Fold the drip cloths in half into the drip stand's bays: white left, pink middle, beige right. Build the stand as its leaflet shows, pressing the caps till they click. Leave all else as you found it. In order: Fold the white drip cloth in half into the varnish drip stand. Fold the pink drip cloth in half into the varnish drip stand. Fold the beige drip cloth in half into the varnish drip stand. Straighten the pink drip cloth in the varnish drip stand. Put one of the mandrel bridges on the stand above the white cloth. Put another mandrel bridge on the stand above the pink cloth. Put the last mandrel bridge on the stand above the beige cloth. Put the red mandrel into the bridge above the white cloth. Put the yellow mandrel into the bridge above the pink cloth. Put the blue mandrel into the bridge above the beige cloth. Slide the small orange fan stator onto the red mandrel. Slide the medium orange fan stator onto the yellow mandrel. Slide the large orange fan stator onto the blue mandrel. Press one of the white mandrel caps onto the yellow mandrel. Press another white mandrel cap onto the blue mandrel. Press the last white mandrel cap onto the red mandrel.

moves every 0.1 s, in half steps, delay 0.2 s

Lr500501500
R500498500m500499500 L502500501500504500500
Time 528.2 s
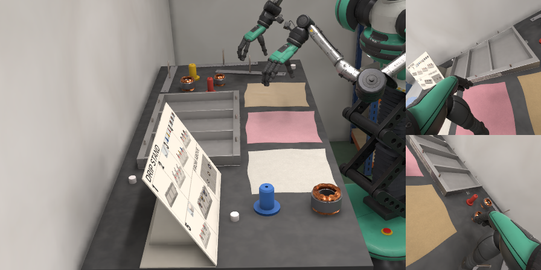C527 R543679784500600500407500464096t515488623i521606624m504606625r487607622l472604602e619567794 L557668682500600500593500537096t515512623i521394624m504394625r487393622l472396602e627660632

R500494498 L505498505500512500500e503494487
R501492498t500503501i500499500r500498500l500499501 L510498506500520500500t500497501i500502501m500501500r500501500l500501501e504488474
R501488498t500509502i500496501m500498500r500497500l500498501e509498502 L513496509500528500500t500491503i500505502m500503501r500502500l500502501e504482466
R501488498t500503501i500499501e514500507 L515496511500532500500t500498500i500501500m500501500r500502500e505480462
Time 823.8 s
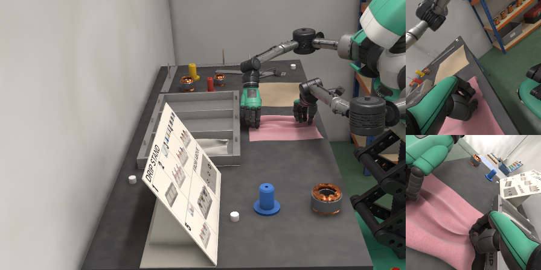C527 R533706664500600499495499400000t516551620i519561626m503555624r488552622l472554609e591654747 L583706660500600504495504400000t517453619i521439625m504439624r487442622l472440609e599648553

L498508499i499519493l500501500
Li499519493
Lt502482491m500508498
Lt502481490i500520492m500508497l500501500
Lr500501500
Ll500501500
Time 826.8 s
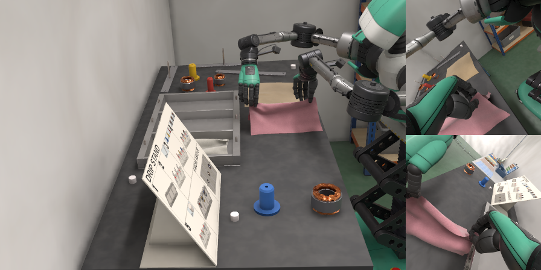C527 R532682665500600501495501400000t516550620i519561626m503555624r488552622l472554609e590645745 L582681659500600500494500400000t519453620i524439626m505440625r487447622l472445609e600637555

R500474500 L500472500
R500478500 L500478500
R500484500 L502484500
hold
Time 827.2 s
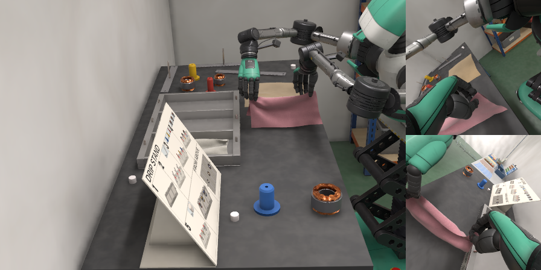C527 R532676664500600501495501400000t516550620i519561626m503555624r488552622l472554609e590644745 L582676659500600500494500400000t519452620i524439626m505440625r487447622l472445609e600635555

L500498500
hold
hold
hold
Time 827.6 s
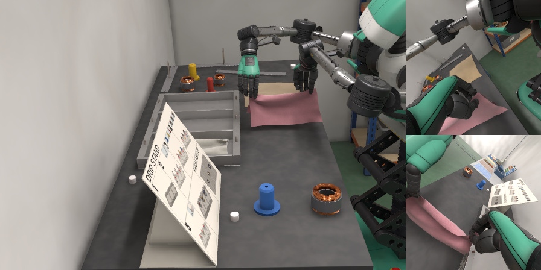C527 R532674664500600501495501400000t516550620i519561626m503555624r488552622l472554609e590643744 L582674659500600500494500400000t518452620i524439626m505440625r487447622l472445609e600634555

hold
R502498500 L502498500
L504498499
hold
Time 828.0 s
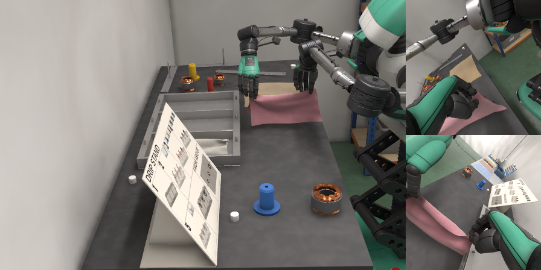C527 R532674664500600501495501400000t516550620i519561626m503555624r488552622l472554609e590643744 L582674659500600500494500400000t519452620i524439626m505440625r487447622l472445609e600634555

hold
hold
hold
hold
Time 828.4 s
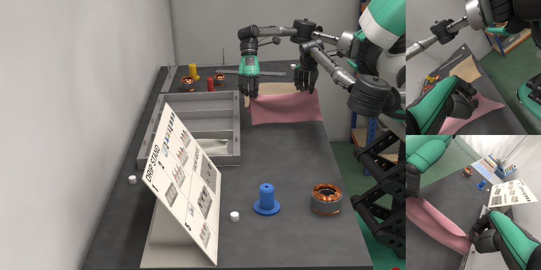C527 R532674664500600501495501400000t516550620i519561626m503555624r488552622l472554609e590643744 L582673659500600500494500400000t519452620i524439626m505440625r487447622l472445609e600634555

hold
hold
hold
hold
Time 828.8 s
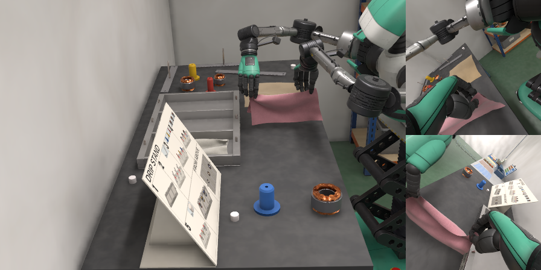C527 R532674664500600501495501400000t516550620i519561626m503555624r488552622l472554609e590643745 L582673659500600500494500400000t519452620i524439626m505440625r487447622l472445609e600634555

hold
hold
hold
hold
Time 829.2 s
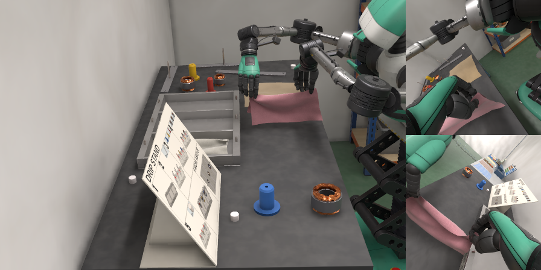C527 R532674664500600501495501400000t516550620i519561626m503555624r488552622l472554609e590643745 L582673659500600500494500400000t519452620i524439626m505440625r487447622l472445609e600634555

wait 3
R500490500 L498492500
R496478501499498502500 L496484501
R492464500499498504500 L492476500
R489458499499500504500 L488472501
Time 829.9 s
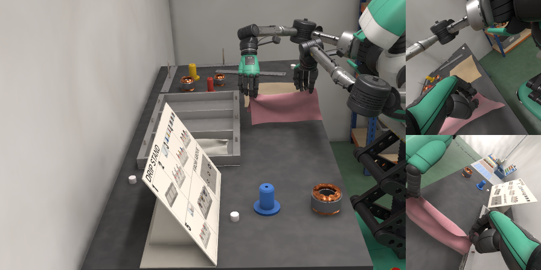C527 R532673664500600501495501400000t516550620i519561626m503555624r488552622l472554609e590643744 L582672659500600500494500400000t519452620i524439626m505440625r487447622l472445609e600634555

R485454500500500506500 L482470501
R479458499500500508500 L477472500500498502500
R468468498501500510500 L468478498
R460480496499500511500 L460484498e495498512
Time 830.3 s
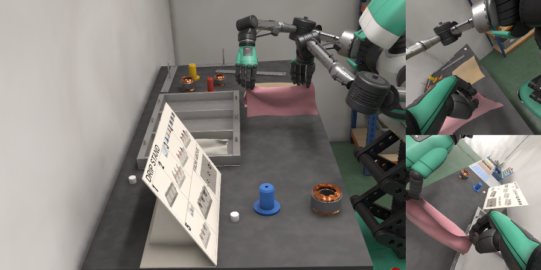C527 R529664664496600500495500400000t516550620i519561626m503555624r488552622l472554609e589640742 L579667659500600500494500400000t518452620i524439626m505440625r487447622l472445609e600633557

R455488495499500511500e488488478 L455490495e495498512
R455492493501500512500 L452494492e495500512
R456492489501500512500 L454496489e493506512
R456496489501500510500 L454496489e493506512
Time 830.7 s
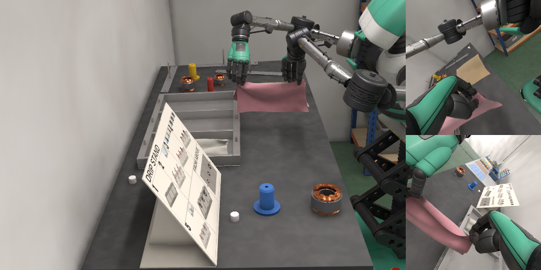C527 R519660663487599500495499400000t516550620i519561626m503555624r488552622l472554609e586637737 L568664658500600500494500400000t518452620i524439626m505440625r487447622l472445609e598632560

R454498489500500508500 L453496487e493506512
R454498489502500508500 L453498487e493508512
R455496487502500508500 L453498487e493504514
R455498487500500508500 L455498487e494502516
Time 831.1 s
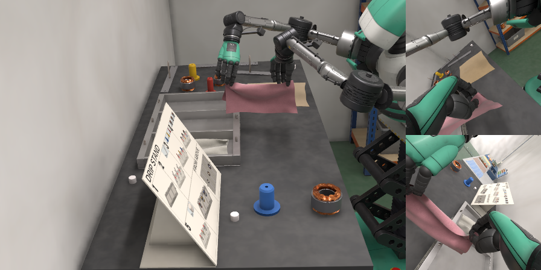C527 R509659660481598501496500400000t516550620i519561626m503555624r488552622l472554609e582637729 L558663656500600500494500400000t518452620i524439626m505440625r487447622l472445609e597634563

R455500487500500508500 L456498489e492504518
R456498489500500508500 L456498489e494500518
R465500491 L464500489
R473498492499502504500 L475496492
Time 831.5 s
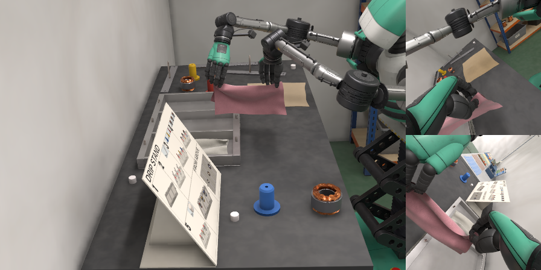C527 R499659658476597501496500400000t516550620i519561626m503555624r488552622l472554609e578636720 L548663653500600500494500400000t518452620i524439626m505440625r487447622l472445609e595635567

L489498497
R496498501
R500498502500500502500
R500498500
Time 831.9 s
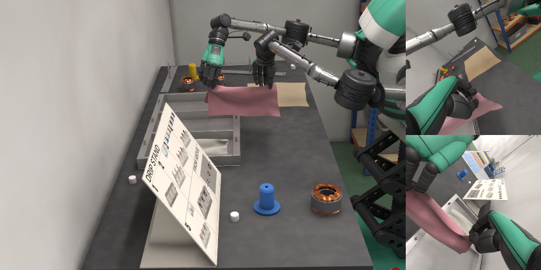C527 R495659657475597501495499400000t516550620i519561626m503555625r488552622l472554609e577635716 L545663652500600500494500400000t518452620i524439626m505440625r487447622l472445609e595635568

hold
hold
hold
hold
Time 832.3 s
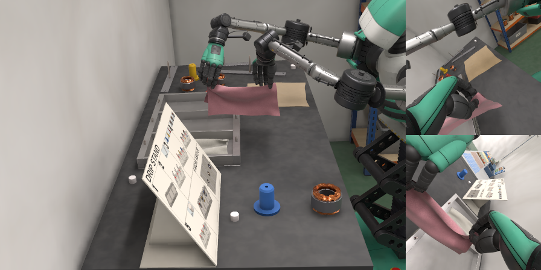C527 R495659657474597501495500400000t516550620i519561626m503555625r488552622l472554609e577635716 L545663652500600500494500400000t518452620i524439626m505440625r487447622l472445609e595635568

hold
B504500500
B509499500
B514499500
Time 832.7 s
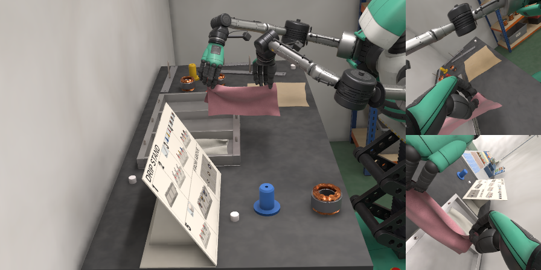C527 R495659657474596501495500400000t516550620i519561626m503555625r488552622l472554609e577635716 L545663652499600500494500400000t518452620i524439626m505440625r487447622l472445609e594635568

L496504499 B518499500
B523498500
B526497500
B529497500
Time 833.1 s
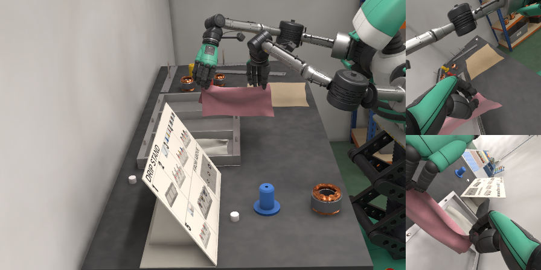C527 R487659656474597501495500400000t516550620i519561626m503555625r488552622l472554609e569635715 L537663651499600500494500400000t518452620i524439626m505440625r487447622l472445609e586635568

B532498500
B534498500
B534497500
B533497500
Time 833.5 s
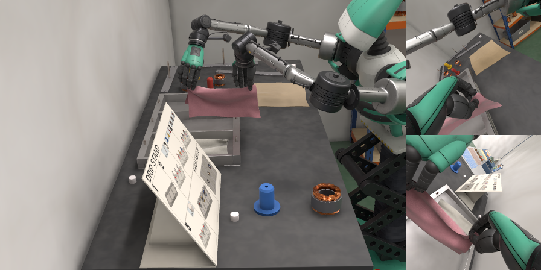C527 R473659655474597501495500400000t516550620i519561626m503555625r488552622l472554609e556635714 L523663651499600500494500400000t518452620i524439626m505440625r487447622l472445609e573635567

B532497500
B530497500
B528498500
B525498500
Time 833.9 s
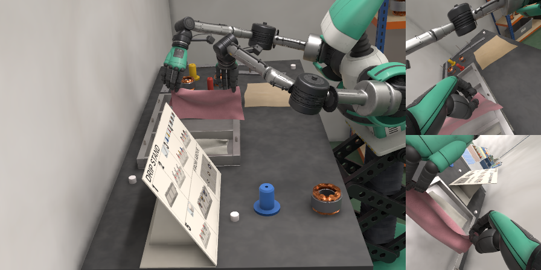C527 R459659655474597501495500400000t516550620i519561626m503555625r488552622l472554609e542635714 L509663650500600500494500400000t518452620i524439626m505440625r487447622l472445609e559635566

L502498500 B520498500
B515499500
B511500500
B506499500
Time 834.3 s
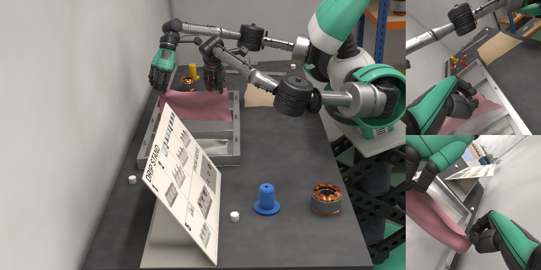C527 R450660654474597501495500400000t516550620i519561626m503555625r488552622l472554609e533635713 L500663649500600500494500400000t518452620i524439626m505440625r487447622l472445609e550635565

hold
hold
hold
hold
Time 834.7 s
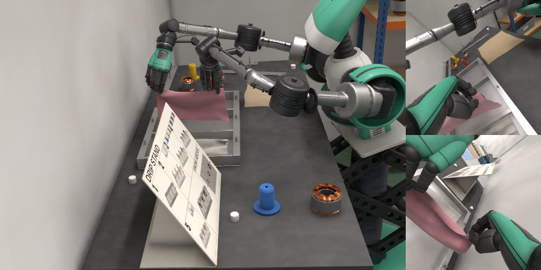C527 R449659654474597501495500400000t516550620i519561626m503555625r488552622l472554609e531635713 L499663649500600500494500400000t518452620i524439626m505440625r487447622l472445609e549635565

hold
R500500500
hold
hold
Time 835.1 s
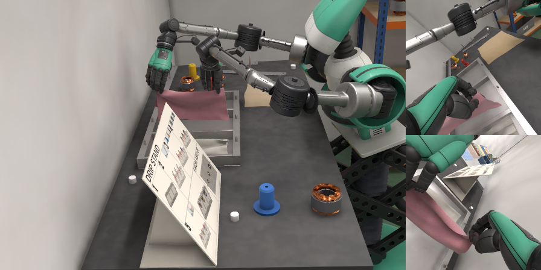C527 R449659654474597501495500400000t516550620i519561626m503555625r488552622l472554609e531635713 L499663649500600500494500400000t518452620i524439626m505440625r487447622l472445609e549635565

hold
hold
hold
hold
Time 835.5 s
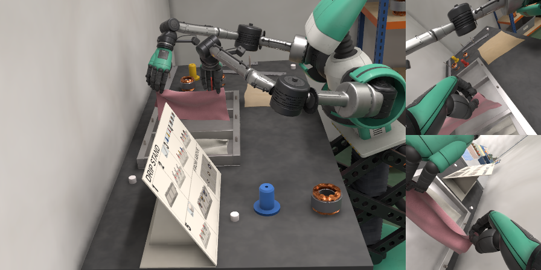C527 R449659654474597501495500400000t516550620i519561626m503555625r488552622l472554609e531635713 L499663649500600500494500400000t518452620i524439626m505440625r487447622l472445609e549635565

hold
hold
hold
hold
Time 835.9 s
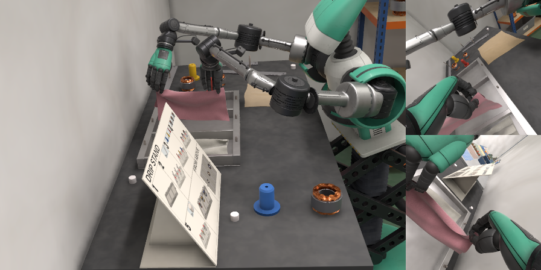C527 R449659654474597501495500400000t516550620i519561626m503555625r488552622l472554609e531635713 L499663649500600500494500400000t518452620i524439626m505440625r487447622l472445609e549635565

hold
hold
hold
hold
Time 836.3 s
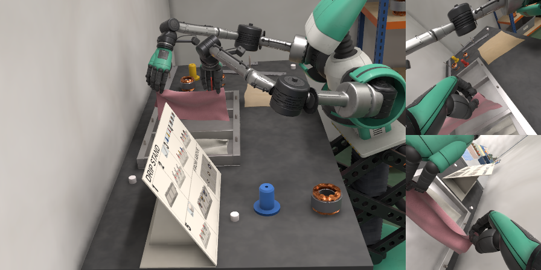C527 R449659654474597501495500400000t516550620i519561626m503555625r488552622l472554609e531635713 L499663649500600500494500400000t518452620i524439626m505440625r487447622l472445609e549635565

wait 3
R500498508 L500498508
R501500518 L501498518
R501500529 L499498529
R499500537 L499498537
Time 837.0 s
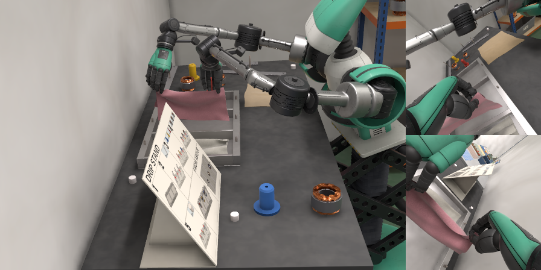C527 R449659654474597501495500400000t516550620i519561626m503555625r488552622l472554609e531635713 L499663650500600500494500400000t518452620i524439626m505440625r487447622l472445609e549635566

R500500539 L500498541
R500502539 L500498539
R502502539 L500498539
R500504541 L500500539
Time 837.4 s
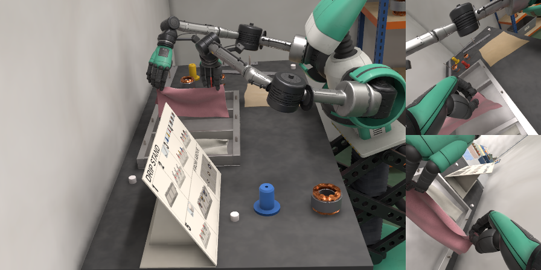C527 R449659662474597501495499400000t516550620i519561626m503555625r488552622l472554609e532636718 L498663657500600500494500400000t518452620i524439626m505440625r487447622l472445609e547634572

R500504541 L500500539e497492536
R502504541 L500500539e499492535
R504502538 L502498541e501492535
R504502538 L504500540e501492535
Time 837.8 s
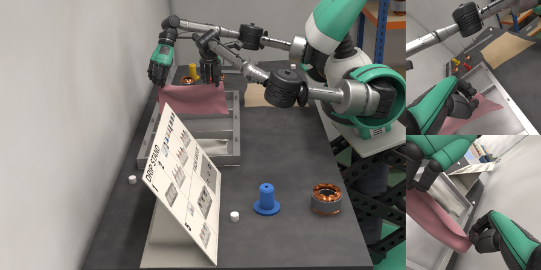C527 R449660670474597501495499400000t516550620i519561626m503555625r488552622l472554609e534638722 L498663666500600500494500400000t518452620i524439626m505440625r487447622l472445609e546634580

R504504538 L504500538e503488534
R502506539 L504500538e503486536
R504504540 L504500538
R504506540 L504502538
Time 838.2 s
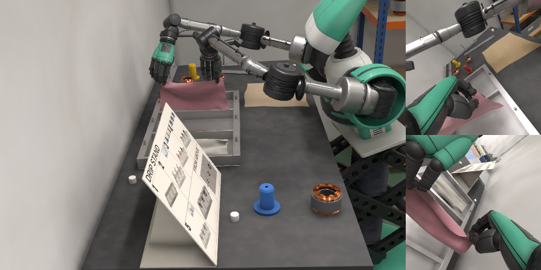C527 R449661680474597501495499400000t516550620i519561626m503555625r488552622l472554609e536639728 L499663675500600500494500400000t518453620i524439626m505440625r487447622l472445609e547631590

R504506538 L504504538
R504508538502500500500e510498516 L504506538
R504510538 L504508538
R504510538 L504508538
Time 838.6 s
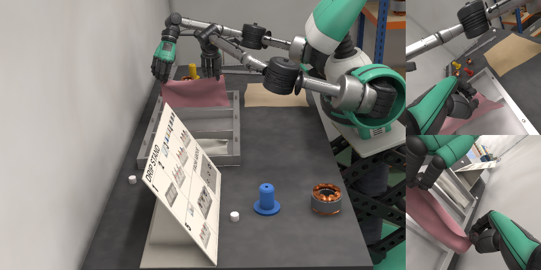C527 R450663687474597501495499400000t516550620i519561626m503555625r488552622l472554609e537640731 L499664683500600500494500400000t518453620i524439626m505440625r487447622l472445609e547631596

R503516536 L503512536
R503520534 L502514532
R503526526 L503520526
R501530520 L501526520
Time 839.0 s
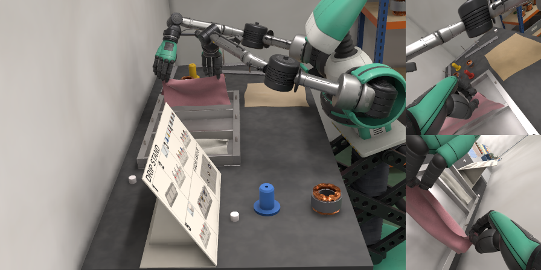C527 R451665696474597501495500400000t516550620i519561626m503555625r488552622l472554609e539641734 L500666691500600500494500400000t518453620i524439626m505440625r487447622l472445609e548632605

R502534514 L502532514
R501536510 L501534510
R501538504 L501532504
R501538496 L501528496
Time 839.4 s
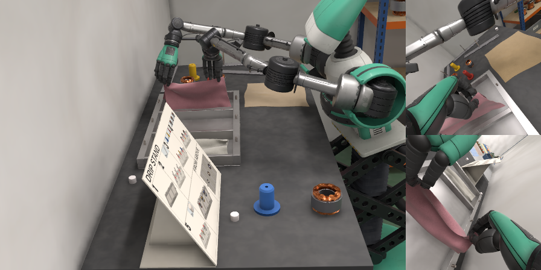C527 R451672700474597501495500400000t516550620i519561626m503555625r488552622l472554609e541644737 L500671696500600500494500400000t518453620i524439626m505440625r487447622l472445609e549636609

R500534485 L500522484
R500526475 L498516476
R498520468e497502497 L498510469
R497512464 L499506465
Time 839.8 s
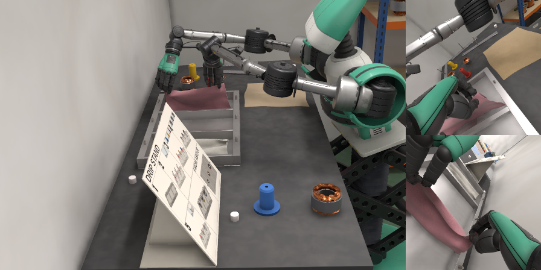C527 R451681699474597501495500400000t516550620i519561626m503555625r488552622l472554609e541648738 L500678694500600500494500400000t518453621i524439626m505440625r487447622l472445609e547639604

R496506462 L498502461
R498502459 L498500459r500501500
R498500459 L498500459e496494462
R498500461 L498498461
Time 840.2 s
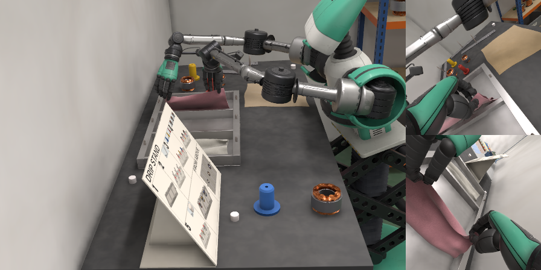C527 R450684691474597501495500400000t516550620i519561626m503555625r488552622l472554609e539648736 L499679687499600500494500400000t518453621i524439626m505440625r487446622l472445609e545640595

R498498461 L498498461
R498498461 L498500461500502498500
R498494459 L498496461
R498490461 L498494461
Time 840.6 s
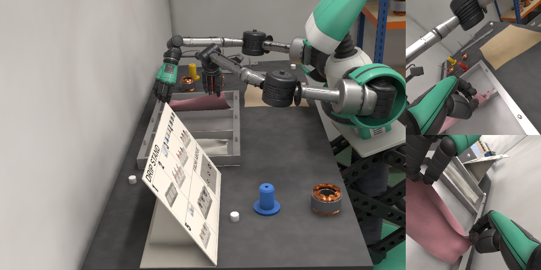C527 R450684683474597501495500400000t516550620i519561626m503555625r488552622l472554609e538648733 L499680678499600500494500400000t518453621i524439626m505440625r487447622l472445609e545639587

R497484466 L499490465
R497476472 L499484471
R499468482 L499476480
R501464489 L501472489e505480495
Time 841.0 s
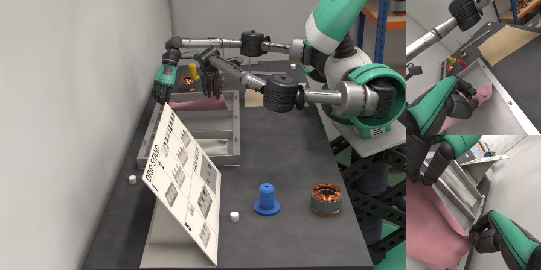C527 R449681675474597501495500400000t516550620i519561626m503555625r488552622l472554609e535647729 L498678670500600500494500400000t518453620i524439626m505440625r487447622l472445609e545639581

R501468498 L501474496
R502476500 L501482498
R500488500 L502490500
L500496500
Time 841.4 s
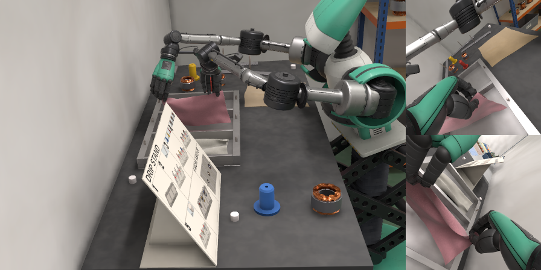C527 R449674673474597501495500400000t516550620i519561626m503555625r488552622l472554609e535644727 L498673668500600500493500400000t518453620i524439626m505440625r487447622l472445609e546636580

R500498500
hold
hold
hold
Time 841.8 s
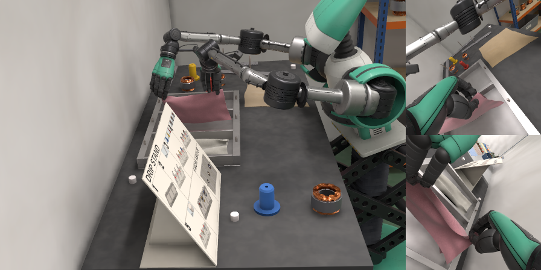C527 R449674673474597501495500400000t516550620i519561626m503555625r488552622l472554609e535644727 L498672668500600500494500400000t518453620i524439626m505440625r487447622l472445609e546636580

hold
hold
hold
hold
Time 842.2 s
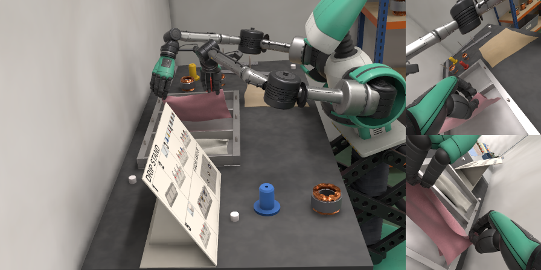C527 R449673673474597501495500400000t516550620i519561626m503555625r488552622l472554609e535644727 L498672668500600500494500400000t518453620i524439626m505440625r487447622l472445609e546636580

hold
hold
hold
hold
